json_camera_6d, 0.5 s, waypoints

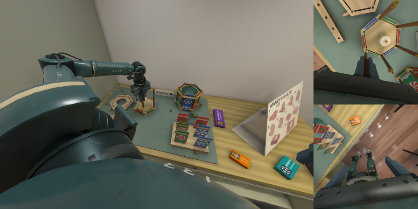R 307 124 154, 0 72 69, 67 52 -54, 110. L -94 -30 676, 0 72 69, 77 -45 46, 11. Base. Head 48 44. Camera 594, 0 -72 -69
{"right": {"position": [0.307, 0.124, 0.154], "rotation": [0.744, -0.464, 0.481, 0.668, 0.516, -0.536], "gripper": 0.110}, "left": {"position": [-0.094, -0.030, 0.676], "rotation": [-0.641, -0.532, 0.553, 0.767, -0.445, 0.462], "gripper": 0.011}, "base": [0.000, 0.000, 0.000], "head": [0.838, 0.766]}

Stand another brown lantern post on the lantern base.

{"right": {"position": [0.307, 0.124, 0.154], "rotation": [0.744, -0.464, 0.482, 0.668, 0.516, -0.535], "gripper": 0.110}, "left": {"position": [-0.088, -0.018, 0.688], "rotation": [-0.645, -0.527, 0.553, 0.764, -0.452, 0.460], "gripper": 0.000}, "base": [0.000, 0.000, 0.000], "head": [0.838, 0.766]}
